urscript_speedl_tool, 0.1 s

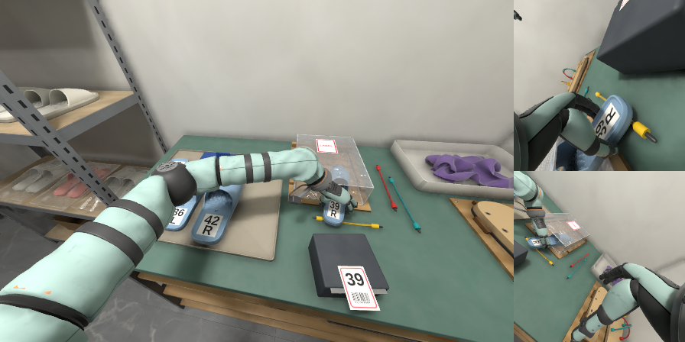R 432 164 58, 0 100 0, 19 0 98, 81, tips 13 -10 103, 18 89 104, 3 90 105. L 211 429 304, 19 96 20, -91 9 40, 50, tips 11 -8 105, 17 -69 105, 3 -71 106. Base. Head 11 30. Camera 1299, -3 67 74, 100 4 0

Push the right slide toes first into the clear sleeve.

speedl(in_tool([0.000, 0.000, 0.000, 0.00, 0.00, 0.00]), a=5) # right
rq_move(0) # right
set_thumb([0.000, 0.000, 0.000]) # right
set_index([0.000, 0.000, 0.000]) # right
set_middle([0.000, 0.000, 0.000]) # right
speedl(in_tool([-0.065, -0.098, 0.030, -0.14, -0.17, -0.45]), a=5) # left
rq_move(143) # left
set_thumb([0.000, 0.000, 0.000]) # left
set_index([0.000, 0.000, 0.000]) # left
set_middle([0.000, 0.000, 0.000]) # left
set_base([0.000, 0.000, 0.00])
set_head([0.00, 0.00])
